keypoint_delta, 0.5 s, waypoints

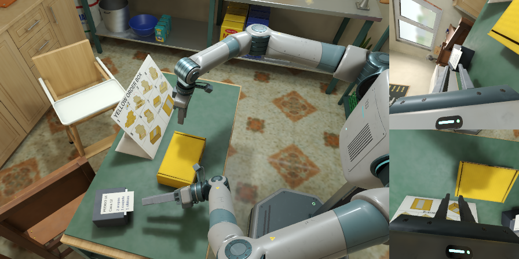R -34 830 705, -9 100 3, -27 0 -96, 28. L -146 888 367, -96 26 -7, 19 84 51, 29. Base. Camera 1004, 2 79 61, 100 -2 0

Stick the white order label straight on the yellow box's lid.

R500500500 L503512523497493466496479513
